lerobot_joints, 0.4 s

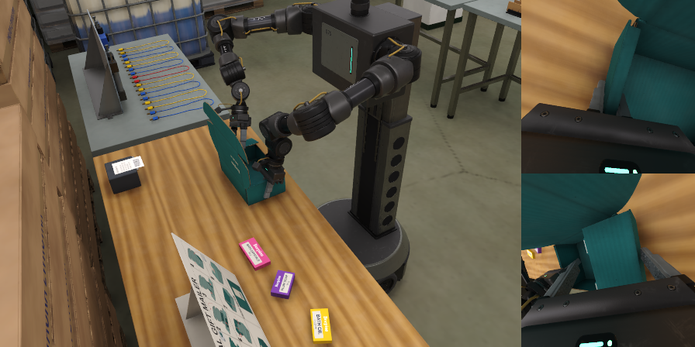R joints 87 35 -114 115 -33 -25 -16, 520 -105 111, 36 45 -82, -3 -87 -50, 110. L joints 85 12 -119 99 -59 -29 -3, 523 112 25, 32 1 -95, 2 -100 0, 14. Torso joints 779. Base. Camera 1062 1253 1117, -33 -71 -62, -88 47 -7
{"right_j1.pos": 87.2, "right_j2.pos": 35.0, "right_j3.pos": -113.8, "right_j4.pos": 115.1, "right_j5.pos": -32.6, "right_j6.pos": -25.4, "right_j7.pos": -16.2, "right_grip.pos": 100, "left_j1.pos": 84.9, "left_j2.pos": 12.3, "left_j3.pos": -119.4, "left_j4.pos": 99.4, "left_j5.pos": -59.4, "left_j6.pos": -28.5, "left_j7.pos": -3.4, "left_grip.pos": 12, "t1.pos": 779.2, "forward.pos": 0.0, "left.pos": 0.0, "turn_left.pos": 0.0}

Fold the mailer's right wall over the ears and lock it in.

{"right_j1.pos": 87.9, "right_j2.pos": 31.7, "right_j3.pos": -114.6, "right_j4.pos": 113.7, "right_j5.pos": -37.3, "right_j6.pos": -26.5, "right_j7.pos": -13.4, "right_grip.pos": 58, "left_j1.pos": 84.3, "left_j2.pos": 12.5, "left_j3.pos": -119.9, "left_j4.pos": 99.2, "left_j5.pos": -58.6, "left_j6.pos": -29.8, "left_j7.pos": -4.0, "left_grip.pos": 10, "t1.pos": 779.5, "forward.pos": 0.1, "left.pos": 0.0, "turn_left.pos": 0.0}
